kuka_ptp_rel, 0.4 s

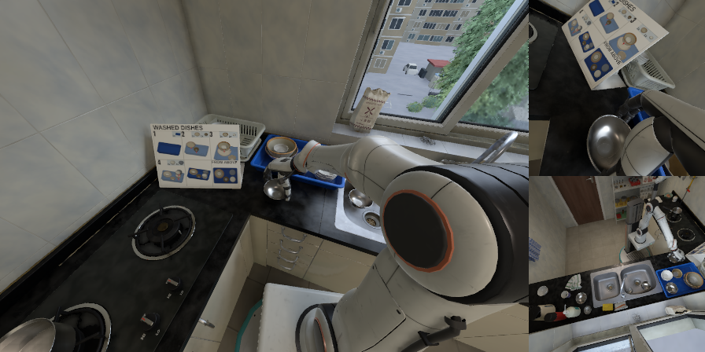R joints -10 3 124 35 32 -75, 547 177 878, 0 0 -100, 74 67 0, 115, tips 21 -1 177, 34 135 178, 9 135 178, -14 57 89, -30 57 80. Torso joints 411. Base. Camera 22 167 1480, 70 9 -71, 13 -99 0

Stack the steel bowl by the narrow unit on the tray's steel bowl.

PTP_REL {A1 0.33, A2 -4.52, A3 -5.39, A4 -12.25, A5 9.33, A6 8.70}
GRIP(99.9)
SET_ring({ring_x 0.1, ring_y 1.0, ring_z -3.5})
SET_little({little_x -0.7, little_y 0.8, little_z -2.4})
